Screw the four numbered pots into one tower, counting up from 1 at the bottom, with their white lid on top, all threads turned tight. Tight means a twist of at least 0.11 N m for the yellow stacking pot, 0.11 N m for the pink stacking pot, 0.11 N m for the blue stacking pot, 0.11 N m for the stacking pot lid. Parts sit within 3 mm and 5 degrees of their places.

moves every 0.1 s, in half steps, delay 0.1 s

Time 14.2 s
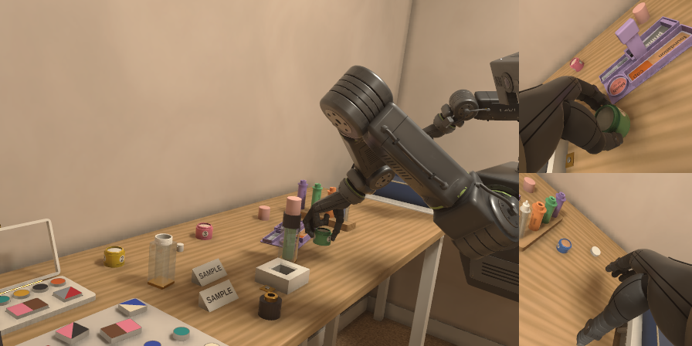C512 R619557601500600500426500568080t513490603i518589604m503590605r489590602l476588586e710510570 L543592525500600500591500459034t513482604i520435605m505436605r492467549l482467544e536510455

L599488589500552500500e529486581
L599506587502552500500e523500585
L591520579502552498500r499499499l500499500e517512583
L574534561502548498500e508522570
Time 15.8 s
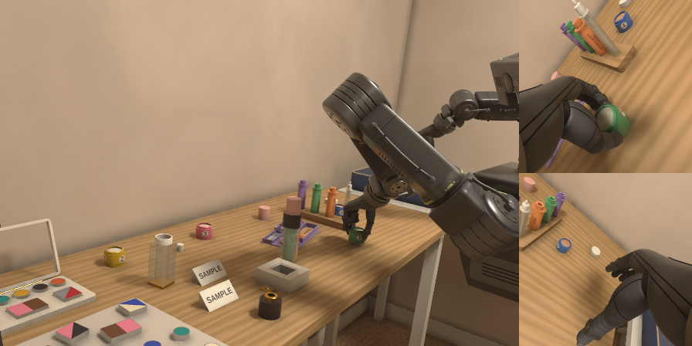C512 R619557602500600500426500568080t513490603i518589604m503590605r489590602l476588586e710511570 L568599548500600500553500415034t513482604i520435605m505436605r491465547l482465543e540514479

hold
hold
hold
Lt502475492i499514497m500513496
Lt501491498i499505499m500504499
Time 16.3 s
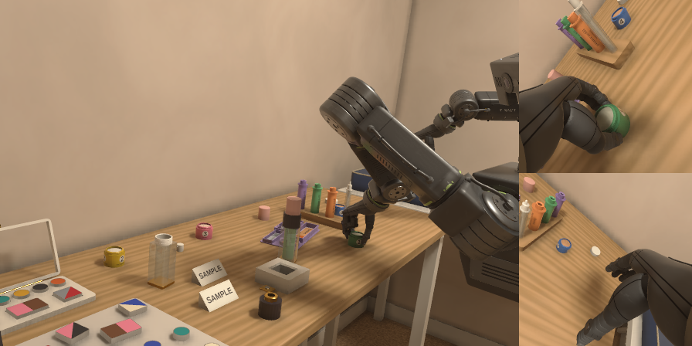C512 R619557602500600500426500568080t513490603i518589604m503590605r489590602l476588586e710511570 L568602548500600500553500415034t513482604i520435605m505435605r491465547l482465543e539515480

Lt500501500i500499500m500499500
Lt500501500i500499500m500499500
Lt500501500i500498500m500498500
Lt500501500i500498500m500498500
Lt500505500i500495500m500495500r500500501l500500501
Lt500506500i500496500r500501504l500501503
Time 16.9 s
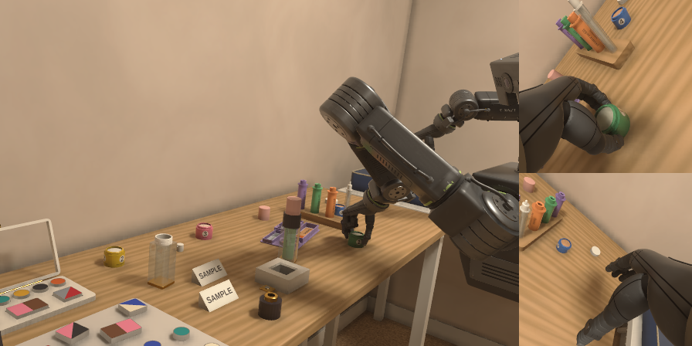C512 R619557602500600500426500568080t513490603i518589604m503590605r489590602l476588586e710511570 L568602548500600500553500415040t513485604i520432605m505432605r491465547l482465543e539515480

L500494498r500501503l500501502
L500470498500496500500t500504500r500501506l501502503
L500440498500492500500t500504500i500498500m501498500l501502503e519460477
L500404496500486500500e529442461
